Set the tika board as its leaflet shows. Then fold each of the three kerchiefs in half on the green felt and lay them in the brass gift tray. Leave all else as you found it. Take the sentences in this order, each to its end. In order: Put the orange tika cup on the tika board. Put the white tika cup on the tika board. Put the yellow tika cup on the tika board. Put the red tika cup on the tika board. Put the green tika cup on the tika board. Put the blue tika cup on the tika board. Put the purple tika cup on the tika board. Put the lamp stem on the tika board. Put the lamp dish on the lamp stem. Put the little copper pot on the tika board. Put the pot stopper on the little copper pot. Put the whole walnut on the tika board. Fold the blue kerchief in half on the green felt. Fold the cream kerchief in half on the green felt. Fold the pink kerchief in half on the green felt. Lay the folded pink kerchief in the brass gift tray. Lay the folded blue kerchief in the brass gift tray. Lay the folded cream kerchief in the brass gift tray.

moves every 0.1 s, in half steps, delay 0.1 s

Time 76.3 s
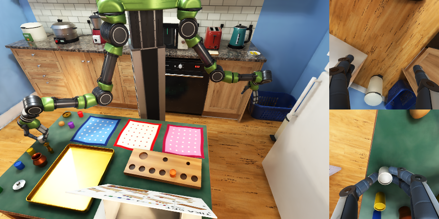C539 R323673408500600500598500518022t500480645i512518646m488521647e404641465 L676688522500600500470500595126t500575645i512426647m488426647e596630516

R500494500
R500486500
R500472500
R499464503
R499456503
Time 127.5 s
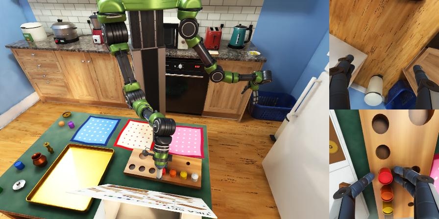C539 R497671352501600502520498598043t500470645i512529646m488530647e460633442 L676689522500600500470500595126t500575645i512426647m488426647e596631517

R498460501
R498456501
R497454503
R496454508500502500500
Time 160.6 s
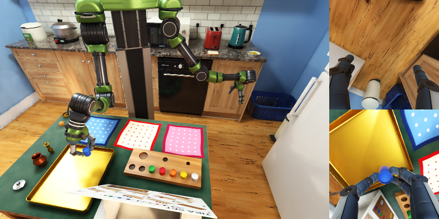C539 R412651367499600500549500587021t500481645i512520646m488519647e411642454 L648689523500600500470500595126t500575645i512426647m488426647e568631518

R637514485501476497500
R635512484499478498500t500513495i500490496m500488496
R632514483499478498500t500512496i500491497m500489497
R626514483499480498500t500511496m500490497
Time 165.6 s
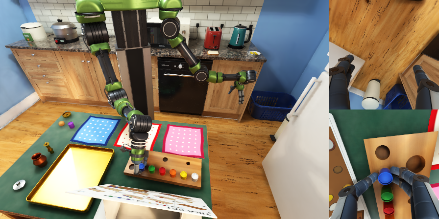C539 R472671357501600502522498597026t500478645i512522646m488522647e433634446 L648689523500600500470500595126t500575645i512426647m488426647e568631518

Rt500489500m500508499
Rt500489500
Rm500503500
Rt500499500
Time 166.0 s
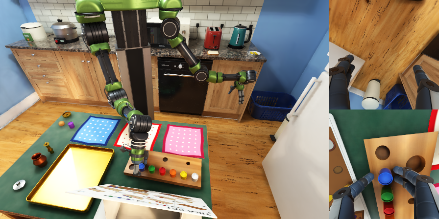C539 R472671357501600502522498598045t500468645i512529646m488530646e433634446 L648689523500600500470500595126t500575645i512426647m488426647e568631518

Rt500502500
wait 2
R498490501
R498482501
R498472501
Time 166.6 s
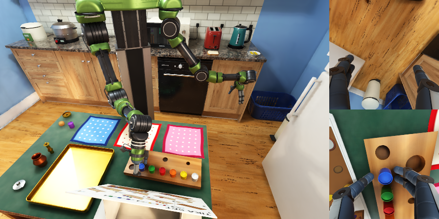C539 R472670357501600502522498598044t500468645i512529646m488530646e433634446 L648689523500600500470500595126t500575645i512426647m488426647e568631518

R499464503t500496500i500505500m500504500
R497458503
R497456503
R494460502
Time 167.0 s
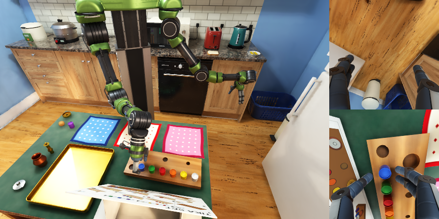C539 R472665357501600502522498598050t500465645i512533646m488533646e434633445 L649689523500600500470500595126t500575645i512426647m488426647e568631518

R488466507500502500500
R468474516500504500500
R443478532498508501500
R413484547498514501500
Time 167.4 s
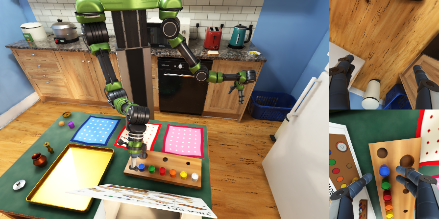C539 R470660358501600501523498597052t500465645i512534646m488534646e433633445 L649689523500600500470500595126t500575645i512426647m488426647e568631518

R392486559498518501500
R381490565498520501500
R380492568499520503500
R386496568501520502500
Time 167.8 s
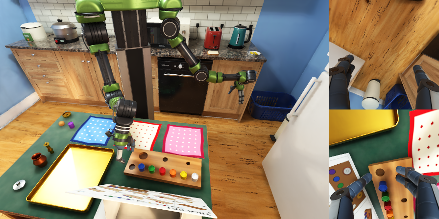C539 R454658367501600500532500595052t500465645i512534646m488534646e426639452 L648688523500600500470500595126t500575645i512426647m488426647e568631518

R394498565501520502500
R398498565501520502500
R400500565500522500500
R401500567502524499500
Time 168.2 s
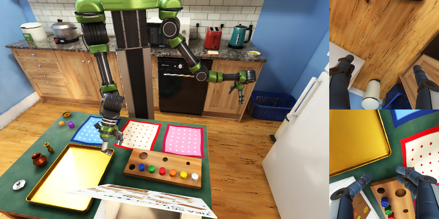C539 R437657377500600499543500591052t500465645i512534646m488534646e418644462 L648689523500600500470500595126t500575645i512426647m488426647e568631518

R401500567502524499500
R401500567501524502500
R401500567501524502500
R404502568501526502500
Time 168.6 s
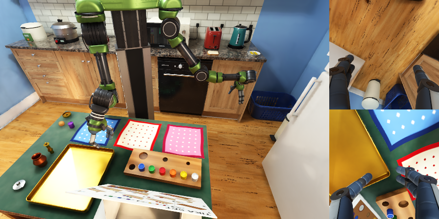C539 R421657388501600500554500584052t500465645i512534646m488534646e412648472 L648689523500600500470500595126t500575645i512426647m488426647e568631518

R405502567500526500500
R407502566500526500500
R408502564500524500500
R412502562501524502500
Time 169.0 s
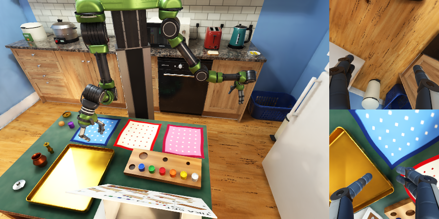C539 R406658398501600499566500575052t500465645i512534646m488534646e408649482 L648689523500600500470500595126t500575645i512426647m488426647e568631518

R416502561501524502500
R419502558503524501500
R423502556502524499500
R424502554500524500500
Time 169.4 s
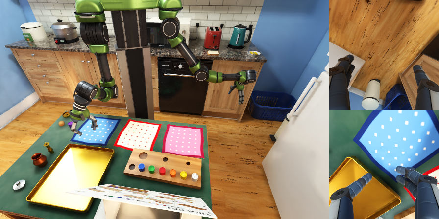C539 R393658408500600500575500566052t500465645i512534646m488534646e406650491 L648689523500600500470500595126t500575645i512426647m488426647e568631518

R426502553500524500500
R427502550501524502500
R429504550501524502500
R429504550501524502500
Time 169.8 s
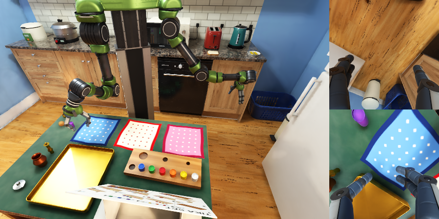C539 R382658416501600500583500556052t500465645i512534646m488534646e407650496 L648689523500600500470500595126t500575645i512426647m488426647e568630518

R431504549501524502500
R433504548500522500500
R434506548500522500500
R436506547500522500500
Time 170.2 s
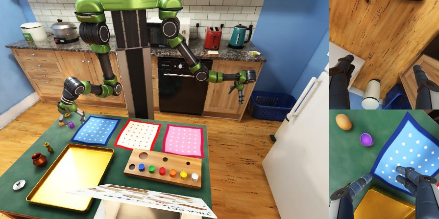C539 R372659422500600500589500546052t500465645i512534646m488534646e409649500 L648689523500600500470500595126t500575645i512426647m488426647e568630518

R438506544501524502500
R441506543501524502500
R443506542501524502500
R450506538500520500500
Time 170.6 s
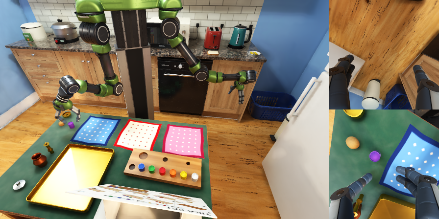C539 R361660430500600500595500533052t500465645i512534646m488534646e411649501 L648689523500600500470500595126t500575645i512426647m488426647e568630518

R457504533500518500500
R467504525500514500500
R475504518500510500500
hold
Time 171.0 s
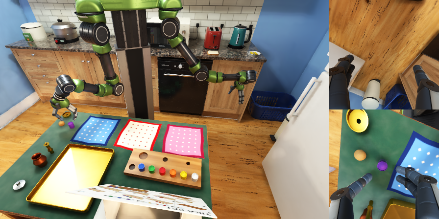C539 R355661435500600499597500523052t500465645i512534646m488534646e413649501 L648689523500600500470500595126t500575645i512426647m488426647e568630518

hold
hold
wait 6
R496508501500502500500
R496514501
